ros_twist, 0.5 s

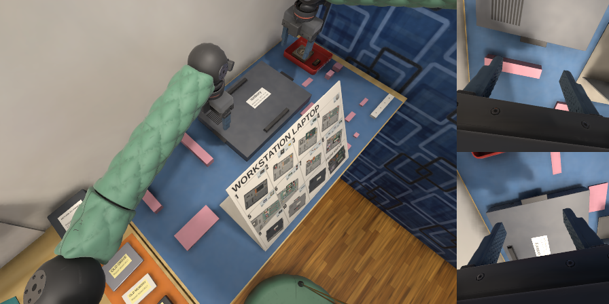R 730 -637 166, 0 1 -100, -100 -1 0, 80. L 727 -260 167, 0 -1 -100, -100 0 0, 80. Base. Camera 401 -6 793, 31 -29 -90, -71 -70 -2

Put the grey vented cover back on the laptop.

finished: true
